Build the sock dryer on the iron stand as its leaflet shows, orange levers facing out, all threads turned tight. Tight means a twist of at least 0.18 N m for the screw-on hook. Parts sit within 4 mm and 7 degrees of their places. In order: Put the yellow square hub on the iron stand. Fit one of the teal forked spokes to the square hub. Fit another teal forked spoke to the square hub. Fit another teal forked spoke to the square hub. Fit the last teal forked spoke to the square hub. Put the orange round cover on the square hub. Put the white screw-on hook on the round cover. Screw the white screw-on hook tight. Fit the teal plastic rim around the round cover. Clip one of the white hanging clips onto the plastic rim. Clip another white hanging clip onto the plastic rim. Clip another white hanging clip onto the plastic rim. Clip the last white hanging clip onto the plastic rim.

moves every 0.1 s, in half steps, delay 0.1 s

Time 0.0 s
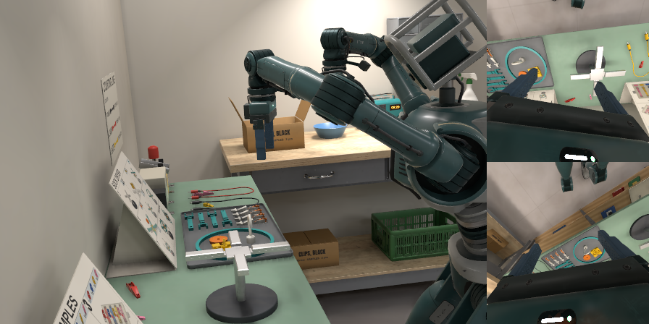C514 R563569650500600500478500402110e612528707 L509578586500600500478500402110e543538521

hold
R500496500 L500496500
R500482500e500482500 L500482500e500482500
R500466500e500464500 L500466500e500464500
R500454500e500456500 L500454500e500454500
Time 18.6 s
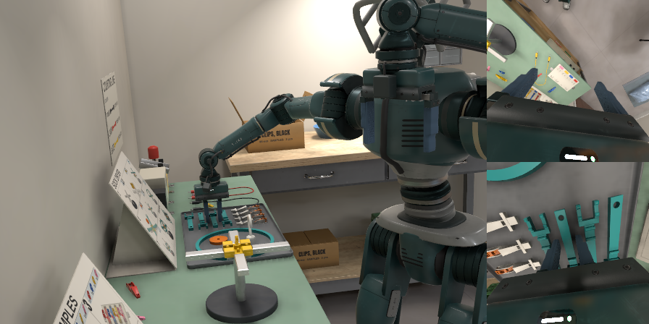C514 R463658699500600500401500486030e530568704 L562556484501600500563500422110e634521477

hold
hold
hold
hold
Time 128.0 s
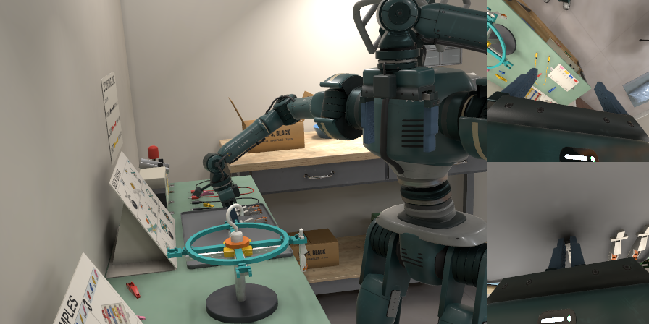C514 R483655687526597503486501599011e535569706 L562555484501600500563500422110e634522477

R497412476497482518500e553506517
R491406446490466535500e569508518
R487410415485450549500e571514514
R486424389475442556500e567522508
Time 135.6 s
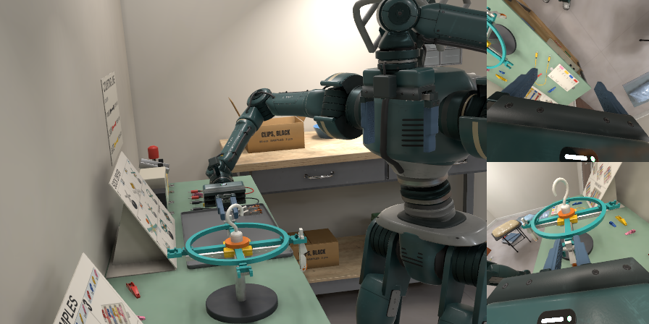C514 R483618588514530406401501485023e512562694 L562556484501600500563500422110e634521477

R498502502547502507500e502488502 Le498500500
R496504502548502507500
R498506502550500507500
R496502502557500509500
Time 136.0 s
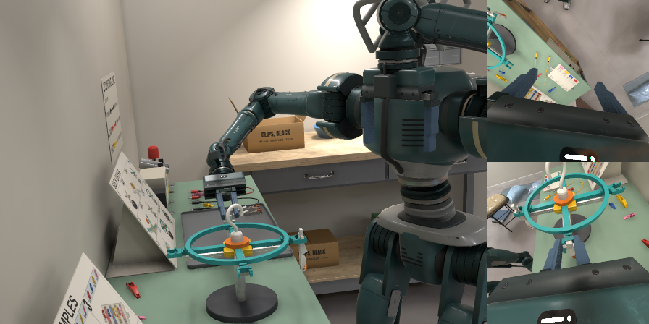C514 R484618588513558420401501485023e513560694 L562555484501600500563500422110e634521477

R496504502569502508500
R496506502577502510500
R494504502577502512500
R494504504571502512500e432460394
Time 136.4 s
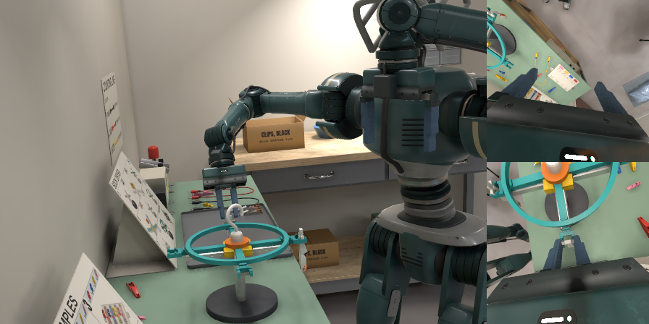C514 R484619588508589456401502485023e503557684 L562555484501600500563500422110e634521477

R496504504563502510500
R498500502542500506500
R500500502518500501500
hold
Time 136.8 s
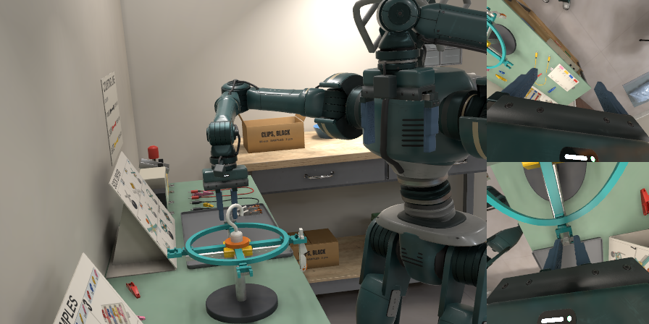C514 R483619589501600498401501486023e491551664 L562556484501600500563500422110e634521477

R502502502
hold
hold
hold
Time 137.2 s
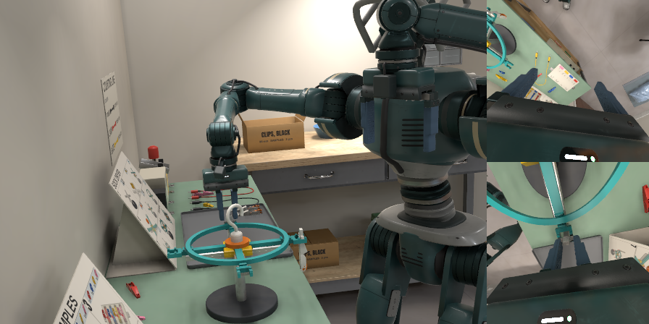C514 R483619589501600500401501486023e491550664 L562555484501600500563500422110e634521477

R500500500
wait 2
R504500496
R508502496502498500477
R506502496
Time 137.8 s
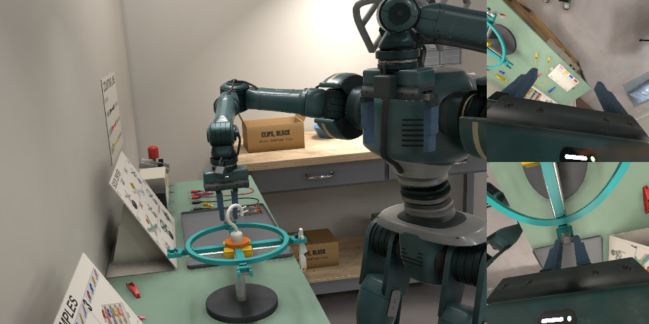C514 R484619588501600500401501486023e491550663 L562556484501600500563500422110e634522477

hold
hold
hold
R500494500
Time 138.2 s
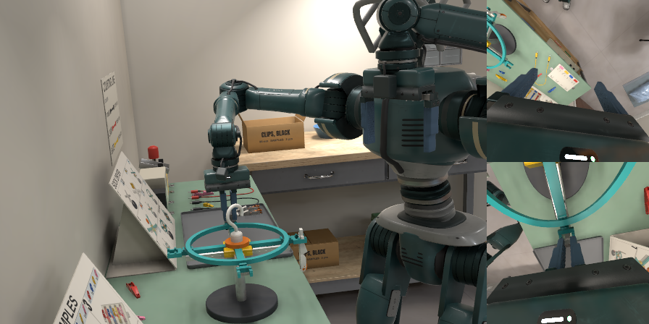C514 R484620588501600501401501485011e491550662 L562556484501600500563500422110e634522477

R500486502
R500486506
R499490514
R500494526500502500500
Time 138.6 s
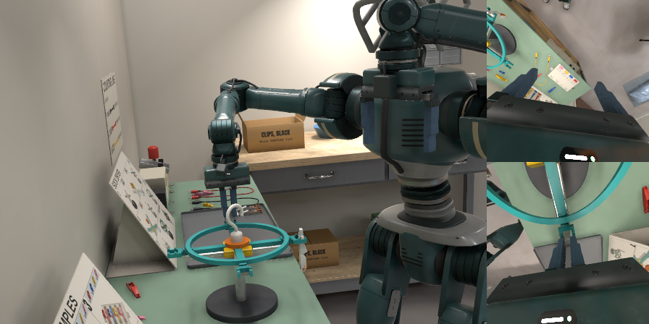C514 R484617589501600501401501485011e491550663 L562556484501600500563500422110e634522477

R506496536500508500500
R534498534500524500500
R566500526500544500500
R596500502500562500500
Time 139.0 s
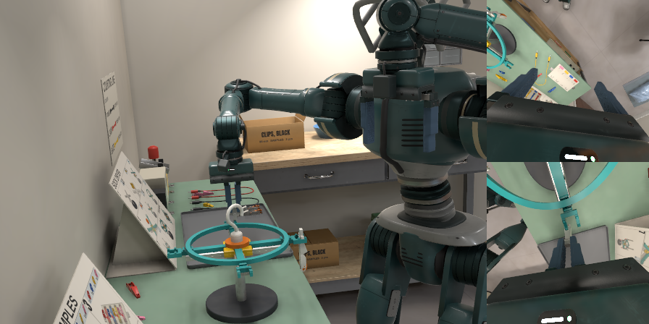C514 R489617596501600500400501498011e494551670 L562555484501600500563500422110e634522477

R613500477500574500500
R612500457500576500500e472478434
R605500442500576498500
R596500426498578498500
